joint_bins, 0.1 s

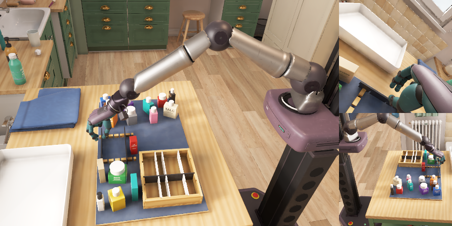R joints 17 70 17 56 -18 17 0, 791 -82 100, 4 0 -100, 100 0 4, 13, tips 14 33 124, 24 60 125, 6 60 125, -10 40 66, -21 39 60. Torso joints 811. Base. Camera 707 745 872, -17 -76 -63, -98 17 6

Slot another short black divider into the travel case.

128 132 127 126 128 126 128 34 128 128 128 128 128 128 128 128 128 128 128 128 128 128 128 128 128 128 128
